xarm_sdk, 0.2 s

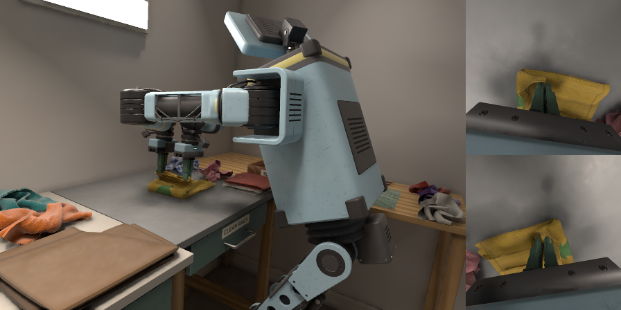R 402 130 894, -1 9 -100, -5 100 9, 6. L 529 139 893, -1 9 -100, 6 -99 -9, 2. Base. Camera -325 909 1192, 55 -81 -19, -82 -57 7
right.set_servo_cartesian([402.1, 130.4, 894.1, 175.0, -0.5, -177.3])
right.set_gripper_position(43)
left.set_servo_cartesian([529.4, 138.6, 892.5, -174.7, 0.1, 3.2])
left.set_gripper_position(19)
base.move(0.0, 0.0, 0.0)

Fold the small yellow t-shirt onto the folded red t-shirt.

right.set_servo_cartesian([402.5, 126.0, 896.0, 174.3, -0.5, -177.3])
right.set_gripper_position(36)
left.set_servo_cartesian([529.7, 135.6, 894.5, -174.0, 0.1, 3.2])
left.set_gripper_position(25)
